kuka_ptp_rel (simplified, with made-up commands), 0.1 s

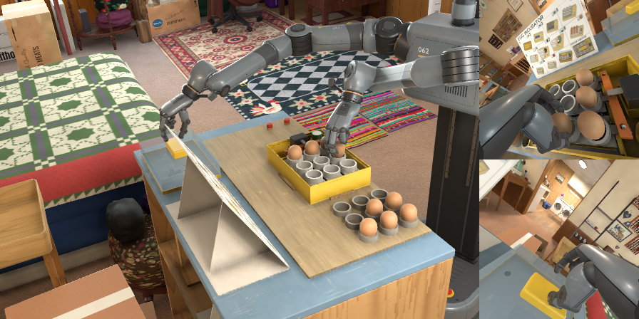R joints 62 72 -68 59 73 -37 30, 735 -572 902, 17 -5 -98, 93 -31 18, 22, tips 16 20 123, 26 72 125, 6 44 75, -13 40 67. L joints 105 20 -94 114 67 -87 130, 432 -150 883, -2 0 -100, -98 -20 2, 36, tips 17 -19 123, 26 -72 125, 6 -73 124, -13 -42 56. Torso joints 560. Base. Camera 1539 758 1704, -54 -67 -51, -74 66 -9

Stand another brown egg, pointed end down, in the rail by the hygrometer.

R: GRIP(22.0)
L: PTP_REL {A1 -0.16, A2 -0.18, A3 -0.21, A4 -0.06, A5 -0.23, A6 0.08, A7 0.17}
L: GRIP(21.7)
